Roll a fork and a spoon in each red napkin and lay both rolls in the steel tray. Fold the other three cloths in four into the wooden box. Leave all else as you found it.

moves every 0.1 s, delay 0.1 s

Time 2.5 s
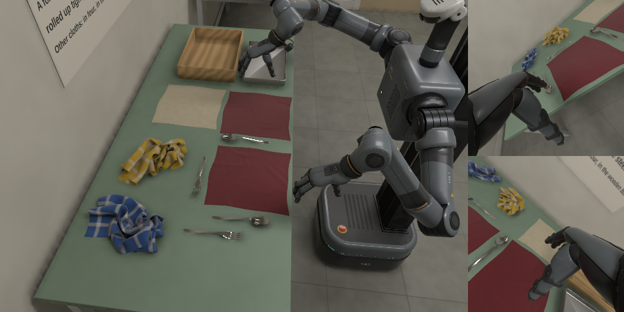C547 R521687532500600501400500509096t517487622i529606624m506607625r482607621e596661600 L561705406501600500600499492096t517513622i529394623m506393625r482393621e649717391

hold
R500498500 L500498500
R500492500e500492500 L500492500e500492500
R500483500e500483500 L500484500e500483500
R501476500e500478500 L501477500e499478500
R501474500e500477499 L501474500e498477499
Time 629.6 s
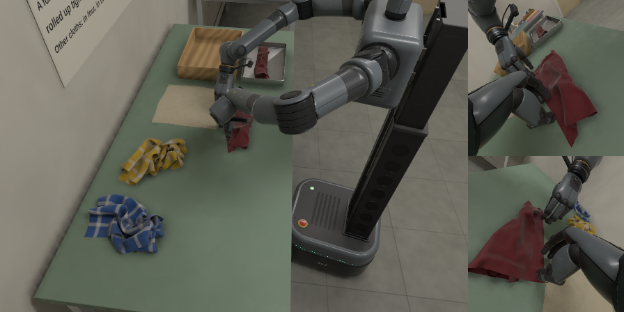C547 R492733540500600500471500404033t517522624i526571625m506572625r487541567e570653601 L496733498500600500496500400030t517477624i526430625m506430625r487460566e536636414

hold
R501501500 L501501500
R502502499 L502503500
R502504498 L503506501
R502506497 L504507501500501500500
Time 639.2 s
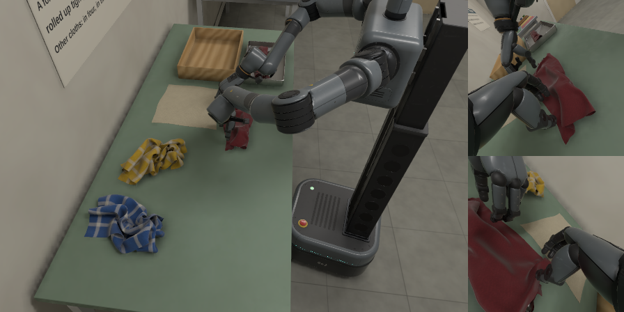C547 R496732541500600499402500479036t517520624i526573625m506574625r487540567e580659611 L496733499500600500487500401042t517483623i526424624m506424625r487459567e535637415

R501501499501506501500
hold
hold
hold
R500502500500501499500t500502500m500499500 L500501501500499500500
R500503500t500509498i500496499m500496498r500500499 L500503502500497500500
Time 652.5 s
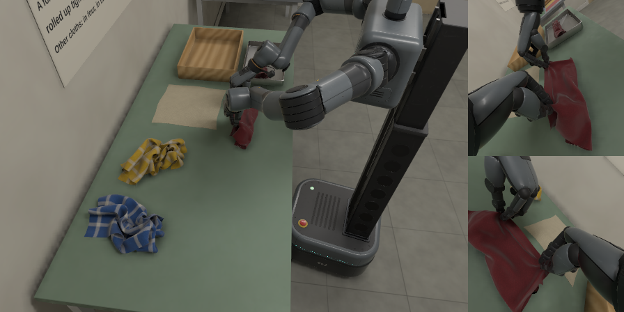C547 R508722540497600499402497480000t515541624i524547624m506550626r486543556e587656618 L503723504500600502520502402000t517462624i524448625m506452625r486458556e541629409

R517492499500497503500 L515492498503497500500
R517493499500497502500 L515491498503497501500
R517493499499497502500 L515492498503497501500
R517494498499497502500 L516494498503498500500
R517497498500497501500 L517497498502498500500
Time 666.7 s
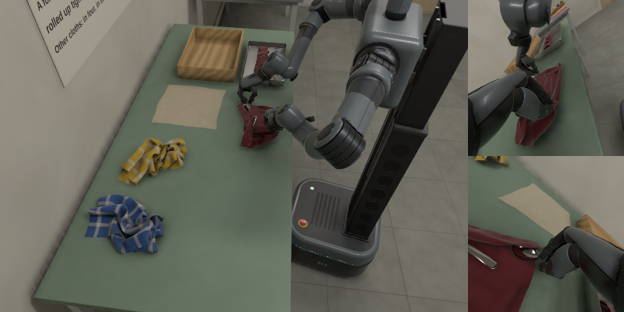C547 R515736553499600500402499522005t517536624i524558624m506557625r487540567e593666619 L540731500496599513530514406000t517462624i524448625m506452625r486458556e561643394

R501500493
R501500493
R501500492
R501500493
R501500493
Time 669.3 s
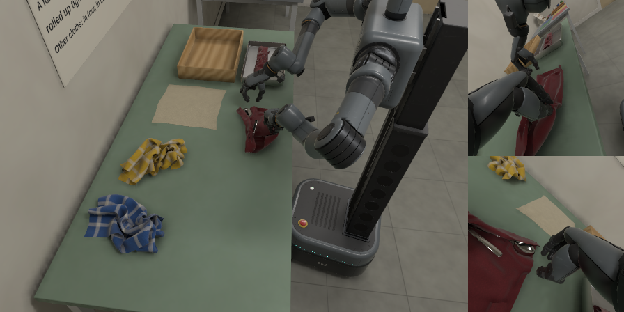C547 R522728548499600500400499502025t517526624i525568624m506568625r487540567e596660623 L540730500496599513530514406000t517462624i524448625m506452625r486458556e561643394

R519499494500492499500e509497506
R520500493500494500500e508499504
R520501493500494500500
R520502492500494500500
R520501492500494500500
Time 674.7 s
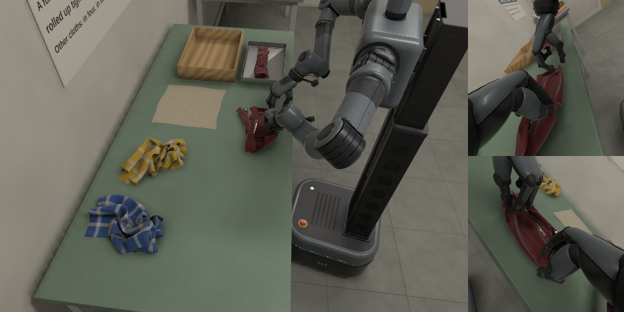C547 R548733537500600500403500477025t517526624i525568624m506568625r487540567e605665625 L540730500496599513530514406000t517462624i524448625m506452625r486458556e561643394

R501506496500505500500
R501505497500504500500
hold
hold
R500500500
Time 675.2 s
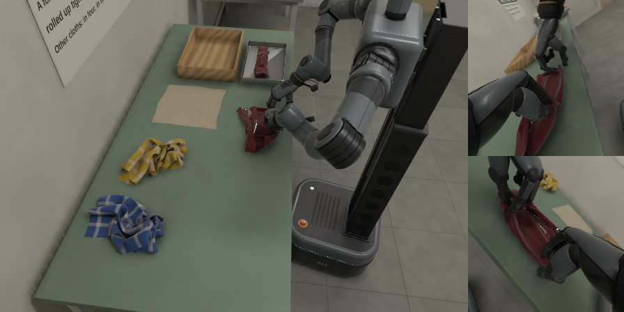C547 R549735536500600500401500484025t517526624i525568624m506568625r487540567e605668623 L540730500496599513530514406000t517462624i524448625m506452625r486458556e561643394

hold
hold
R500503500
R500505500
R500504500
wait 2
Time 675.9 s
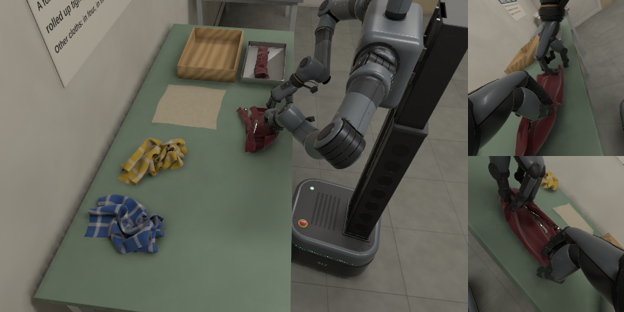C547 R548737536500600500401500484025t517526624i525568624m506568625r487540567e605669623 L540730500496599513530514406000t517462624i524448625m506452625r486458556e561643394

hold
R500503500
R500505500
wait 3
R499502500t500504500i500498500m500497500
R498502500t500506500i500496500m500495500
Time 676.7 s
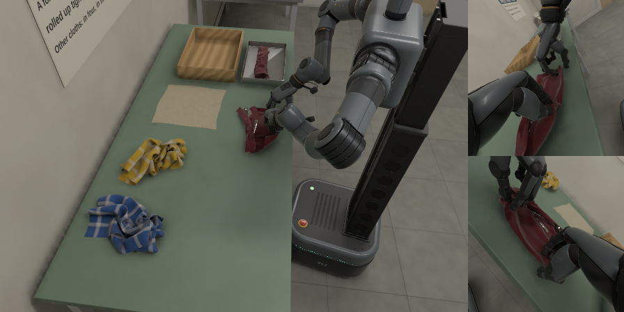C547 R548737536500600500401500484025t517526624i525568624m506568624r487540567e605670623 L540730500496599513530514406000t517462624i524448625m506452625r486458556e561643394

R497502500m500495500
R497503500t500507499i500496500m500495500
R496503500t500507499i500496500m500495500
R496503500i500496500m500495500
R497502500t501505500i500496500m500495500
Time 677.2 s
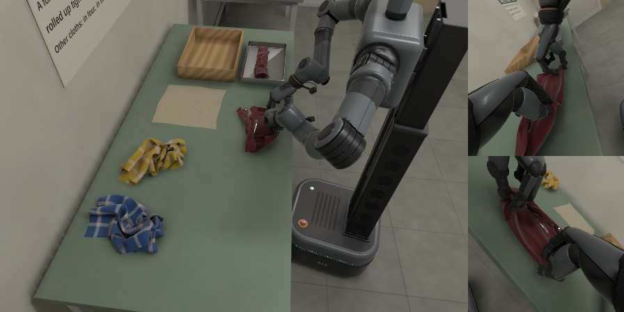C547 R547738535500600500401500484011t516532624i525561624m506560624r487540567e604670622 L540730500496599513530514406000t517462624i524448625m506452625r486458556e561643394

R497502500t501505500i500496500m500495500
R497502500t501505500i500496500m500495500
R497502500t500506500i500496500m500495500
Rt500506500i500496500m500495500
Rt500506499i500496500m500495500
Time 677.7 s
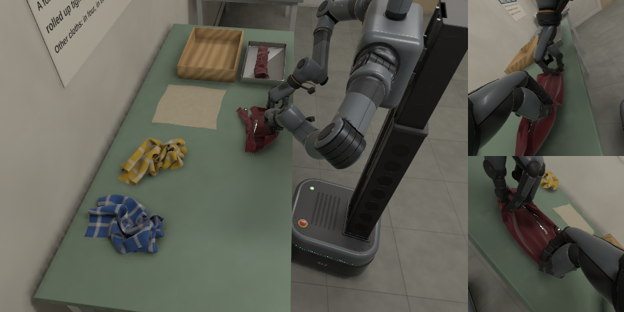C547 R546737535500600500401500484000t516537624i524555624m506552625r487540567e603670622 L540730500496599513530514406000t517462624i524448625m506452625r486458556e561643394

R500503501t500508499i500495500m500495500
Ri500495499m500499499
Rt501505498i500497499m500498499
Rt501511497i500496499m500495498r500500499
Rt502516495i499493498m500492497r500500497
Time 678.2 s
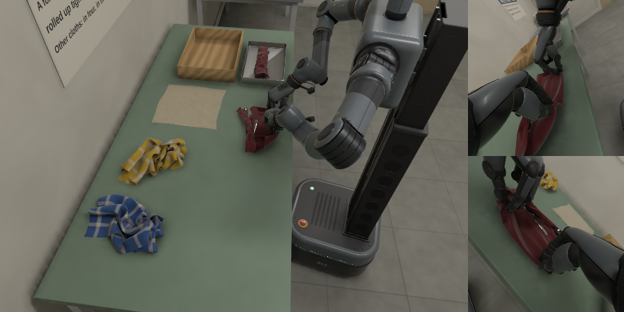C547 R546737535499600500401499484000t516538625i524552625m506551625r487540567e603670622 L540730500496599513530514406000t517462624i524448625m506452625r486458556e561643394

R500502501t502522492i499490496m500490495
R500500501500500500500t504529488i499487494m500487493r500500497 L500499500
R498496501500500501500m500487493r500500497e498496501 L500498500
R497491500500499502500r500500497e498494502 L499496499
R497488499499498502500m500487493r500500497e499494502 L499495499
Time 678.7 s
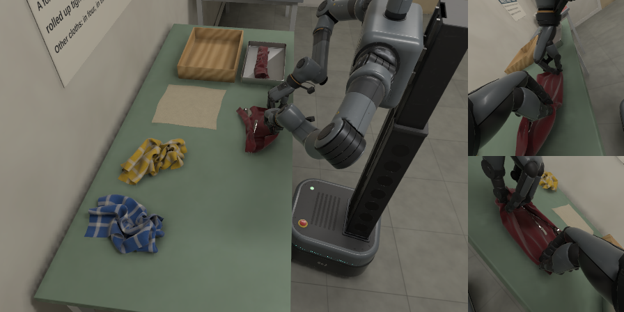C547 R545736536498600500401498483000t516539625i524551625m506550625r487540562e603669622 L540730500496599513530514406000t517462624i524448625m506452625r486458556e561642394

R496487499499499502500r500500497e499494503 L500495499
R496487500500499503500 L500495498
R496487500500499503500r500501498 L499495498
R495487500500499502500r500501498 L498495499
R494488500500499501500 L497494499
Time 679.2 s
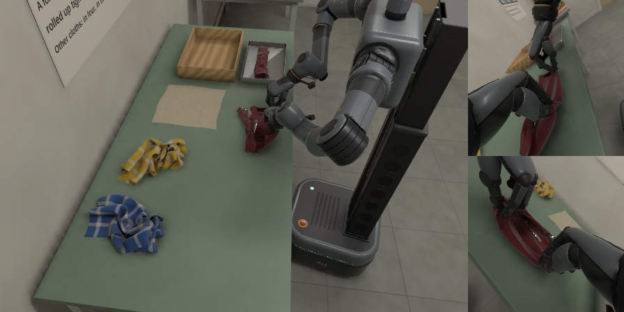C547 R543730535494600499402494481000t516541624i524548623m506550625r487541559e602666624 L539727499496599513530514406000t517462624i524448625m506452625r486458556e561639394

R493489500r500501499 L495493498499500500500
R492490499 L494492498e494485505
R491490499500500499500r500501499 L493492499499499499500e493483504
R490489500 L492492499498498499500e493485506
R491489500500500499500 L493492499e493484507
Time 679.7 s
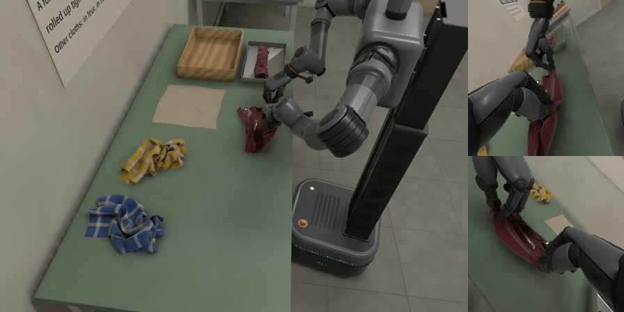C547 R538723535494600499402494481000t516541624i524549624m506550625r486542556e599662624 L536723498497599512531512406000t517462624i524448625m506452625r486458556e559632395

R491489500500500499500 L493491498499499500500e494482507
R491490499500500499500 L493492498498499500500e496484504
R490491500500500499500 L492493499498499499500e495486505
R489492500500500499500 L491493499498499499500e496488505
R488493500 L490494499498498499500e497490504
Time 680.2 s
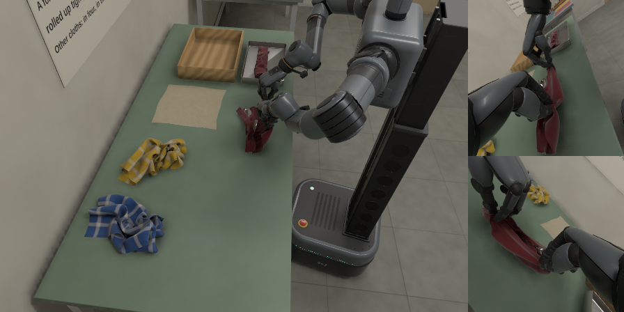C547 R533718535496600499402496481000t516541624i524549624m506550625r486543556e595659623 L532719497497600508533509406000t517462624i524448625m506452625r486458556e556623398

R487495500500501499500 L490495500498498499500e496492504
R487496501 L489496500498498500500e495494505
R487495500501501499500 L489496500498498500500
R487496500501501499500 L489496500498498499500
R487496500500501499500 L489496500497498499500
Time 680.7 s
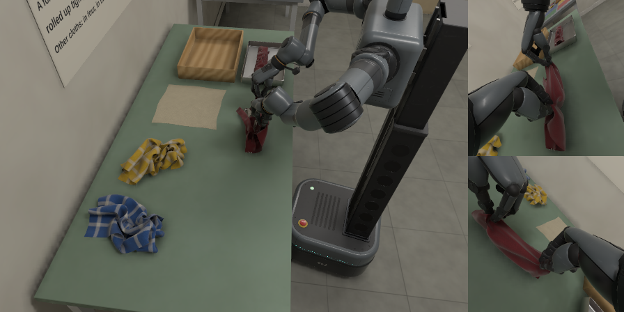C547 R527716535498600499402498482000t516541624i524549624m506550625r486543556e592657621 L527717497498600505536505407000t517462624i524448625m506452625r486458556e555620400

R487496500500501499500 L489496499497498499500
R488496500500501499500e492495496 L490496500498498500500
R490497501e493493497 L492497500498499500500
R494498500e496496498 L495498500
R497499500 L497499500
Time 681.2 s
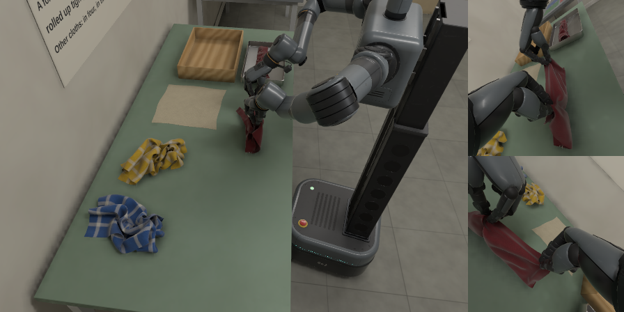C547 R520714535500600500401500483000t516541624i524549624m506550625r486543556e588654619 L521715497500600500539501408000t517462624i524448625m506452625r486458556e552618402

L499500500500499500500
hold
hold
hold
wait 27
R498499500 L498499500
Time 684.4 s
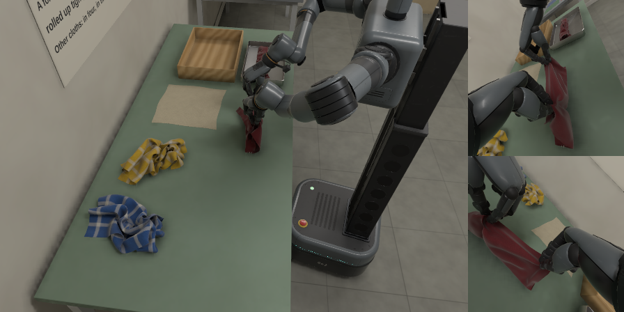C547 R519714535500600500401500483000t516541624i524549624m506550625r486543556e587654619 L521715497500600500540500408000t517462624i524448625m506452625r486458556e552618402

R496498500 L496498500
R493498500 L493497500500499500500
R491497500 L490497500500498500500e499501501
R491497501 L489497500e499501501
R491497501 L489497500500499500500
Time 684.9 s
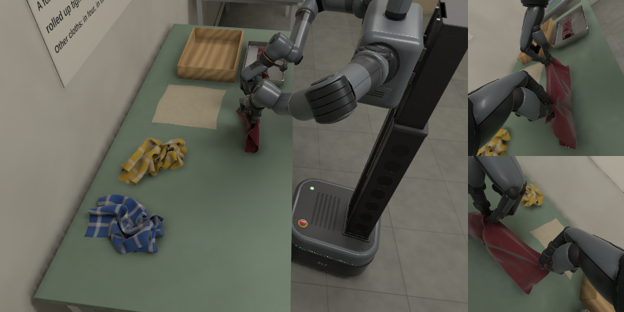C547 R516712535500600500401500483000t516541624i524549624m506550625r486543556e586653618 L516714497500600500541500409000t517462624i524448625m506452625r486458556e552617403

R490498500 L490496501500498500500
R490499500 L490498500
R490500500 L490500500500499500500
R489502500 L491501500500499500500
R490503501 L492501500
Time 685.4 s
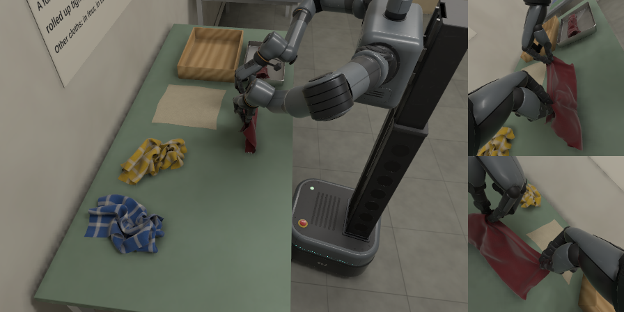C547 R510712535500600500401500483000t516541624i524549624m506550625r486543556e583653616 L511713497500600500543500410000t517462624i524448625m506452625r486458556e550617405

R490503501 L492502500500498500500
R490503500 L492502501
R490503500 L492502500
R492503501 L493501500500499500500
R494502501 L496501500
